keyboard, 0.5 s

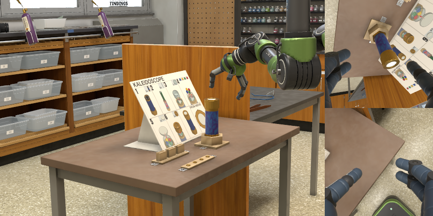R 535 297 2147, -16 84 52, 99 12 10, 53, tips 0 -36 145, 12 34 146, -12 34 146. L 227 295 1874, -16 84 52, -92 -32 23, 89, tips 0 54 145, 12 -53 147, -12 -52 147. Base. Camera 540, 0 19 98, 100 2 0

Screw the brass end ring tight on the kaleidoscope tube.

esc
